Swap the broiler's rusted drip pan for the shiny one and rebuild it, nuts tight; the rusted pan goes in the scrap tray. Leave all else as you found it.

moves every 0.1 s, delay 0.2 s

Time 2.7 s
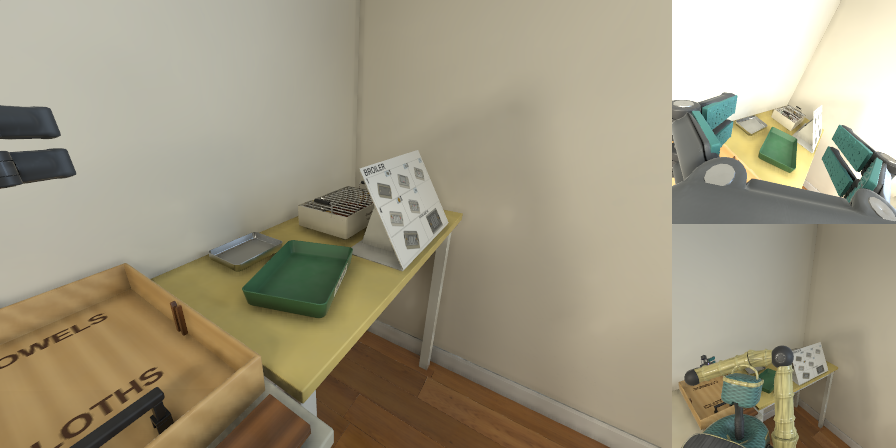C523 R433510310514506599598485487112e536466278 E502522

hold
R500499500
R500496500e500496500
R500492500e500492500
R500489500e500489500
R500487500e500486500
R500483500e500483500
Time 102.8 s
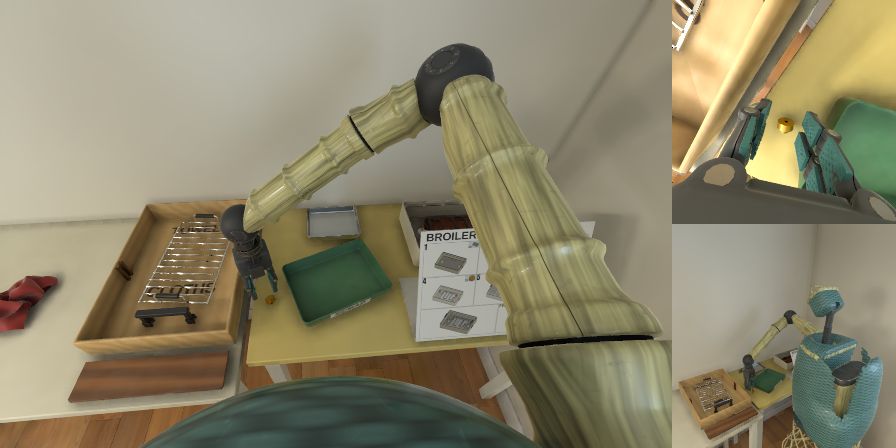C547 R452675355503600493591500542043e548547365 E496547

R498499500501500500500
hold
hold
hold
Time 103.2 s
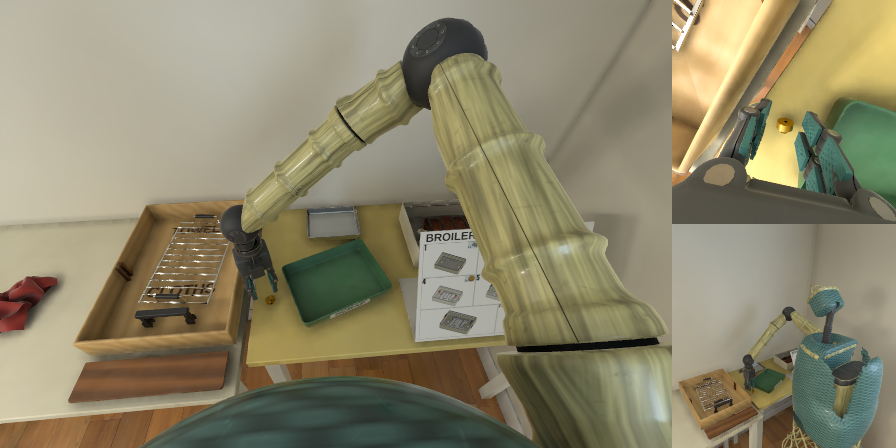C547 R452675355503600494591500542043e542538362 E496547

hold
R502509498500495500493
R505518498499490500500
R505519499499492500500
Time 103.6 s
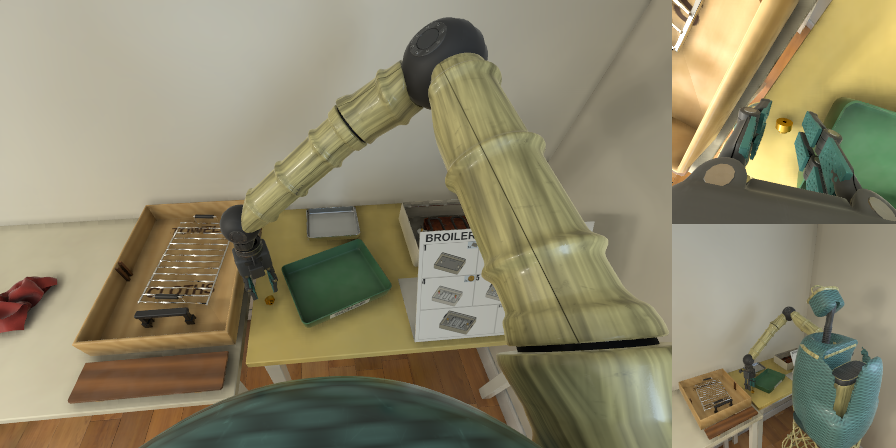C547 R452675355503600494590500543043e541538362 E496547

R502515500500496500500
R500513499
R500511499
R501507500
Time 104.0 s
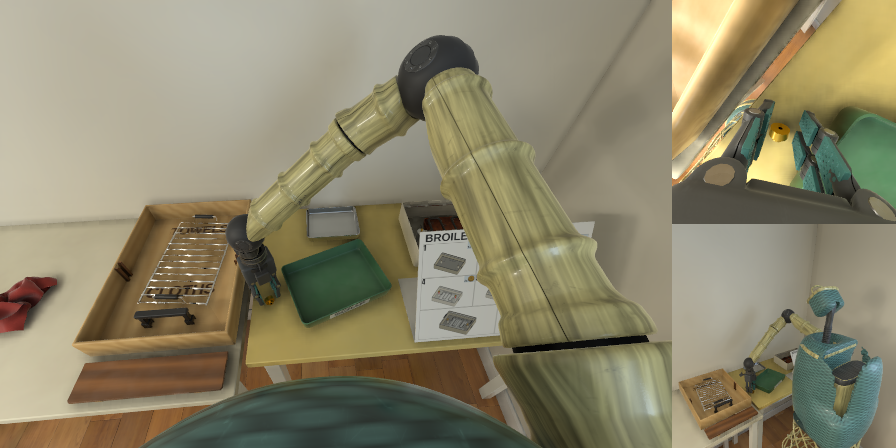C547 R454683355504600494586500552036e541544363 E496547

R501503500500500500484
R500500500
hold
hold
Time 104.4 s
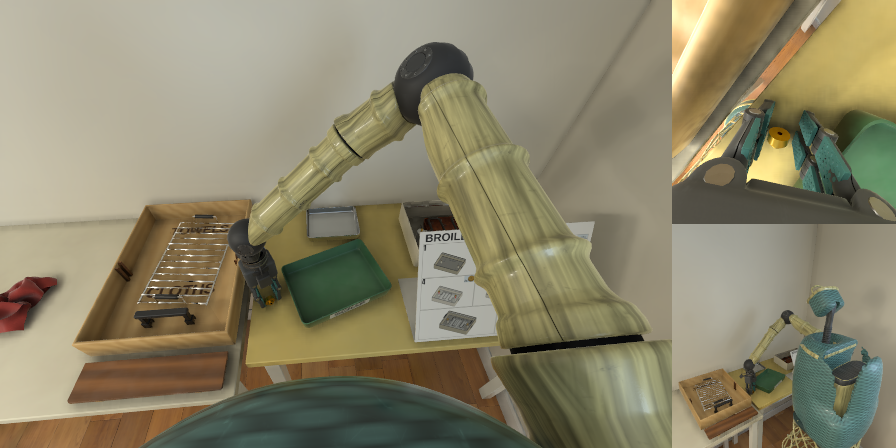C547 R454685354504600494585500552030e540546364 E496547

hold
hold
R500495499504500503500
R500490499509501506500
R500488498513502507500
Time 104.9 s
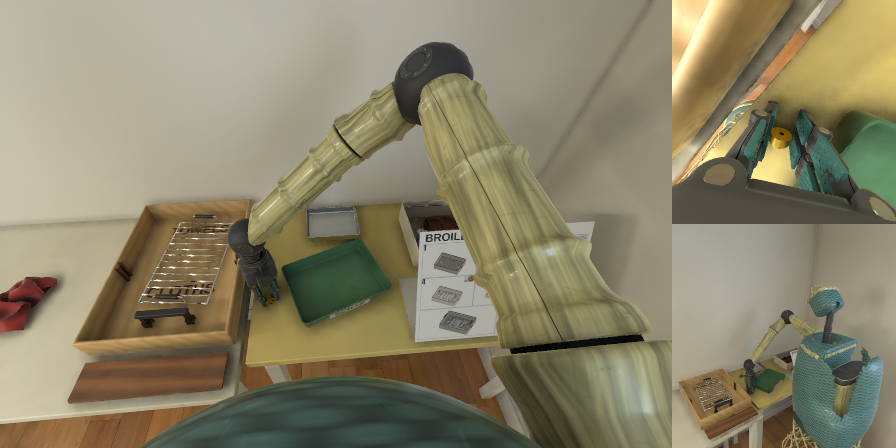C547 R454685355503600494586500552026e540546364 E496547

R500489498516502508500
R500493497517502509500
R500496497516502509500e493490495
R500497497516502508500e505507504
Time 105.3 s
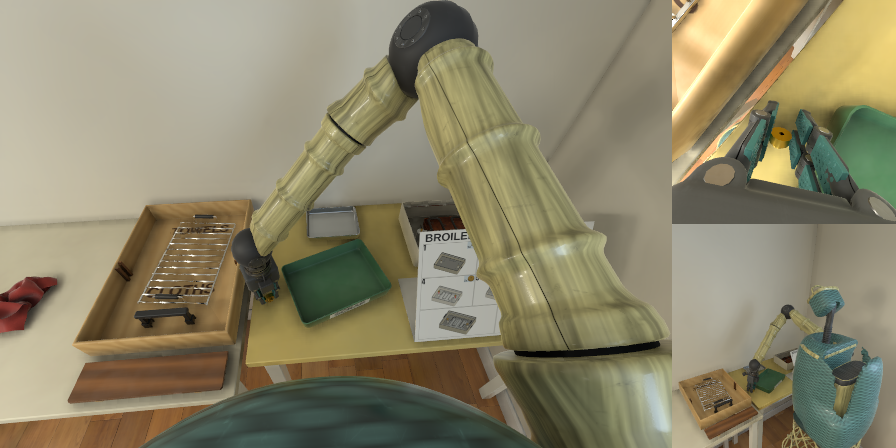C547 R454681354492599515587499550026e536533360 E496547

R501498498517502508500
R500497498517503509500
R499497497517503509500
R500497497517502509500
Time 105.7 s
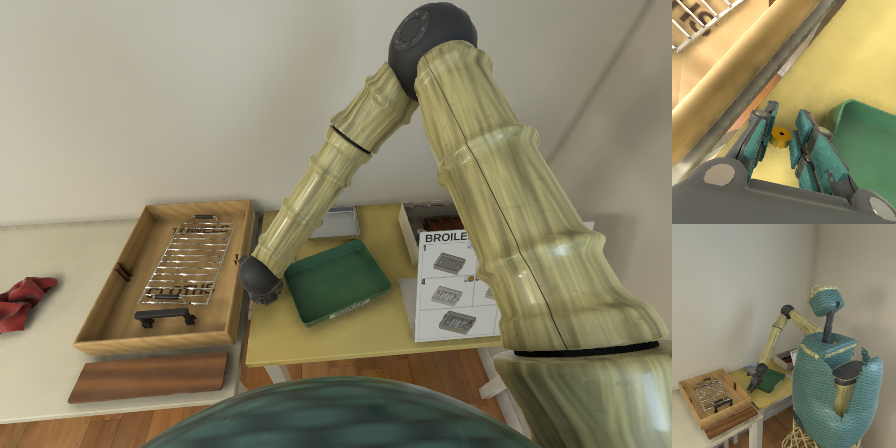C547 R454680353481590538588499547026e535534360 E496547

R500499498518502509500
R501501498518502509500
R501502497518501508500
R501503497518501508500e482530502
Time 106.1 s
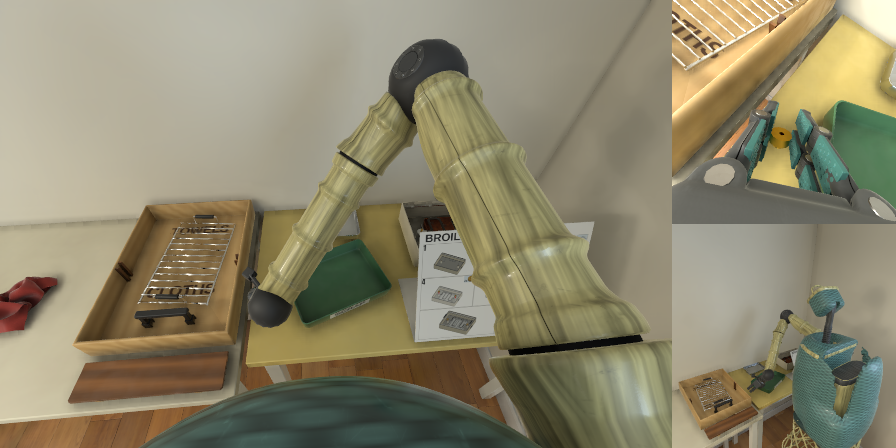C547 R454679352471575559590500544026e537545363 E496547

R501504497518501508500
R501503496518501507500
R502503497518501507500
R501504497517501507500e488542500
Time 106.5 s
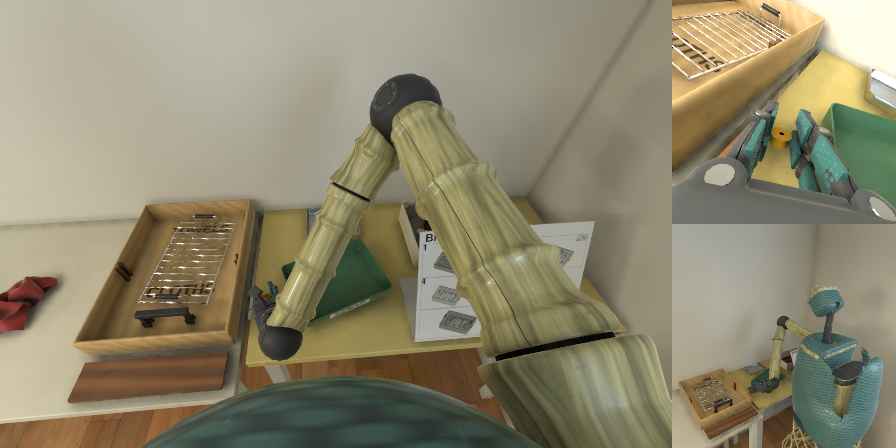C547 R454679350463554576590501543026e532557365 E496547

R501504497516501507500e498545502
R502504498513502505500
R502504499509501504500
R501506499506501502500e499521499
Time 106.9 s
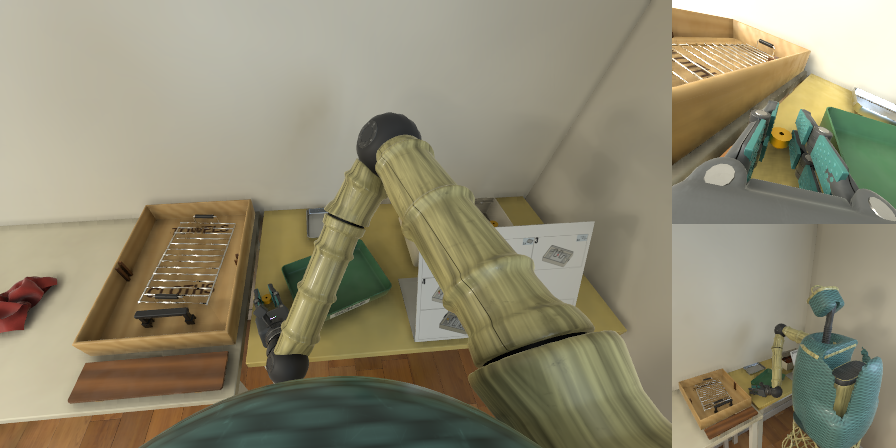C547 R455681349460531586591501542026e527573365 E496547

R500508499e507521501
R501506500501500500500
R501502500501500500510
R500502500500500499507
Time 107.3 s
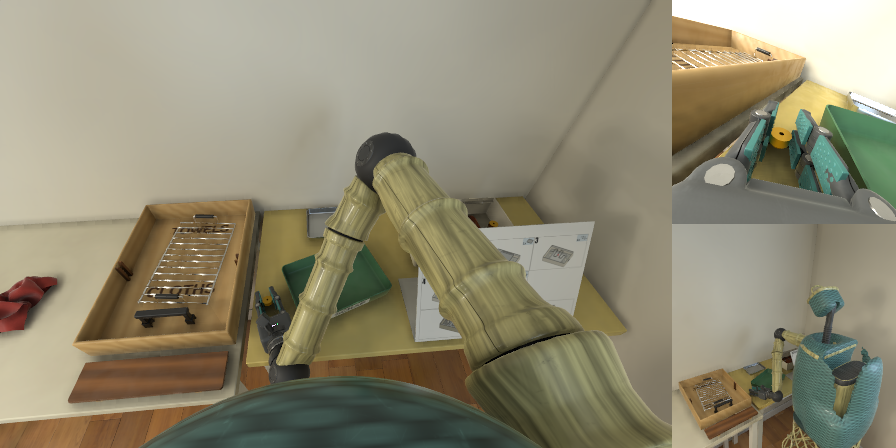C547 R455683349460523589591500541026e527582365 E496547

hold
R500499501500500500500
hold
hold
